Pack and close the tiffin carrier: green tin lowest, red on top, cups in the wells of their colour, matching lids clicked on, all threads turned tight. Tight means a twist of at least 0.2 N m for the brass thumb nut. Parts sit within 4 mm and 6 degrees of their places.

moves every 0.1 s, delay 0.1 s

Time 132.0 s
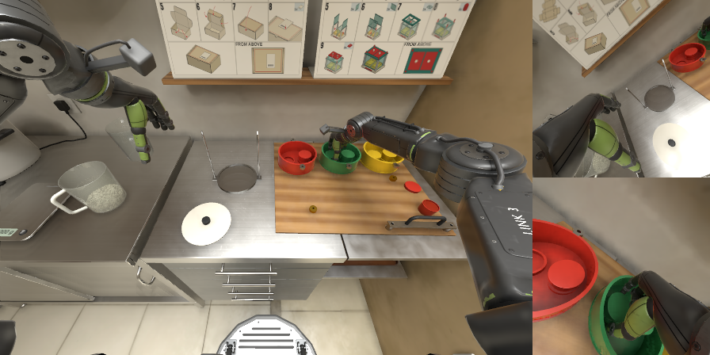C546 R570622402501600499502501600039t515509624i515582625m506544566r490542559l479541554e590555306 L443556332499600500501500400096t515512623i521394624m504394625r487393622l472396602e383545280 E500546

Rm500500506l500500502
R501490499m500500505r500500502
R500477499m500500504l500500502
R505467496500502500500r500500502
R515463491500504500500l500500502
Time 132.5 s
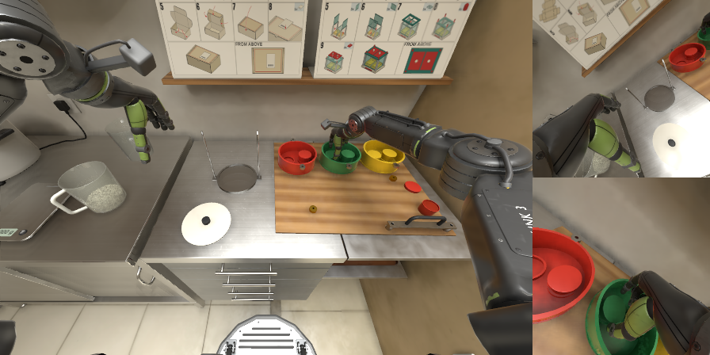C546 R570615402501600499502501600040t515509624i515584625m506543573r490541562l478541557e591553306 L443556332499600500501500400096t515512623i521394624m504394625r487393622l472396602e383545280 E500546

R528470484500507500500r499500502
R539484478500510500500e528484480
R546495475500512500500r500500502l500499501
R548500475500513500500r500499501
R547503475500514500500r500499501
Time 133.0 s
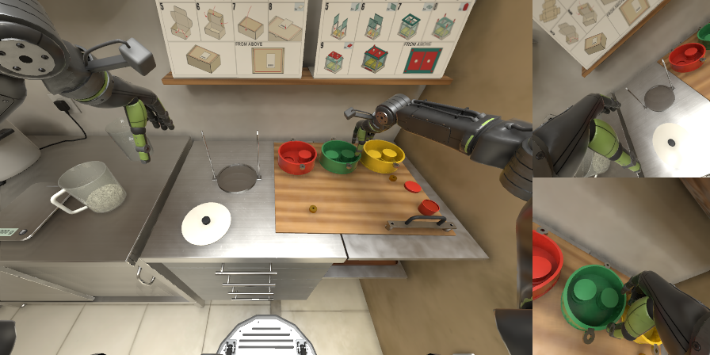C546 R589605393501600500519500598040t515509624i515584625m506543574r490541565l478540559e605544297 L443556332499600500501500400096t515512623i521394624m504394625r487393622l472396602e383545280 E500546

R547504475500515500500r500499501l501499501
R547505475500515500500e520500479
R546506475500514500500e517499481
R546506475500514500500
R546507475500514500500
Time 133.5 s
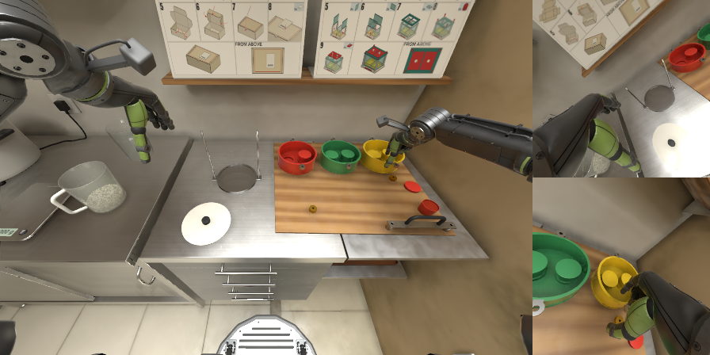C546 R615609380501600500546499589040t515509624i515584625m506543574r490540566l479539560e618544284 L443556332499600500501500400096t515512623i521394624m504394625r487393622l472396602e383545281 E500546

R545510476500513499500
R543514477500512499500
R536519480500511500500
R526523486500508500500
R514519492500505500500
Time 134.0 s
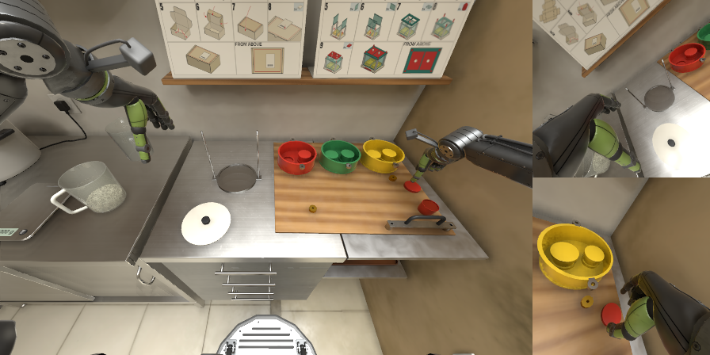C546 R637616369501600500564499577040t515509624i515584625m506543574r490540566l479539560e625548275 L443556332499600500501500400096t515512623i521394624m504394625r487393622l472396602e383545281 E500546

R505508496
hold
R499498499500500499500
hold
hold
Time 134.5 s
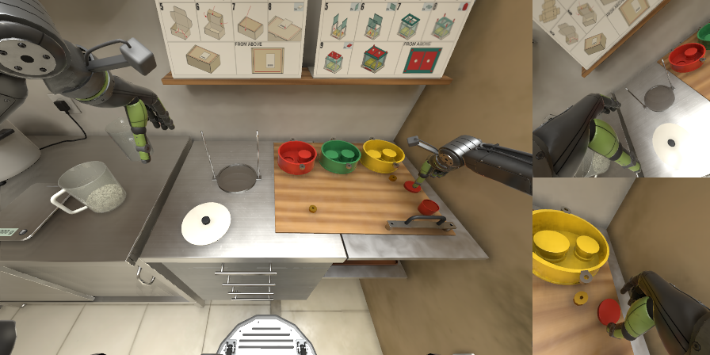C546 R641621367501600500567499574040t515509624i515584625m506543574r490540566l479539560e625550274 L443556332499600500501500400096t515512623i521394624m504394625r487393622l472396602e383545281 E500546

R499499499
hold
R498498499e498496504
R498498499e498495503
Re499499502
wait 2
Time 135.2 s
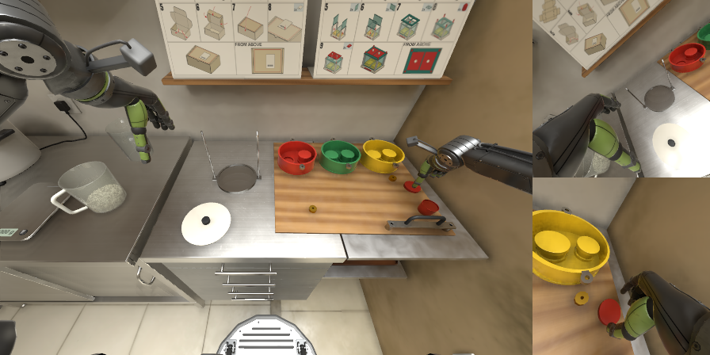C546 R640621367501600500567499574040t515509624i515584625m506543574r490540566l479539560e625549275 L443556332499600500501500400096t515512623i521394624m504394625r487393622l472396602e383545281 E500546

R499510497500501500500t500499500i500502500
R498519496
R498516497
R499508499
R500505499
